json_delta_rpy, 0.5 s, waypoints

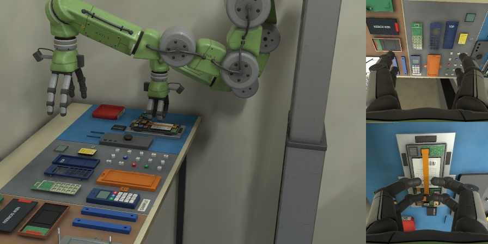R 393 -161 910, 1 0 -100, 0 100 0, 16, tips 18 -17 130, 18 15 130, -18 15 130, -18 -15 130. L 541 284 1110, 0 0 -100, 0 -100 0, 126, tips 18 74 147, 18 -74 147, -18 -74 147, -18 74 147. Base. Camera -27 1606 1616, 17 -92 -37, -98 -20 4

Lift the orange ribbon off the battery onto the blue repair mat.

{"right": {"position": {"x": -18.2, "y": -2.1, "z": -27.2}, "rotation": {"roll": -0.1, "pitch": 0.5, "yaw": 0.0}, "grip": 0.12, "thumb": {"thumb_x": 0.0, "thumb_y": 1.0, "thumb_z": 0.0}, "index": {"index_x": 0.0, "index_y": 1.0, "index_z": 0.0}, "middle": {"middle_x": 0.0, "middle_y": 1.0, "middle_z": 0.0}, "ring": {"ring_x": 0.0, "ring_y": -1.0, "ring_z": 0.0}}, "left": {"position": {"x": 0.8, "y": 0.0, "z": -0.4}}, "base": {"forward": 0.1, "left": 0.0, "turn_left": 0.0}}
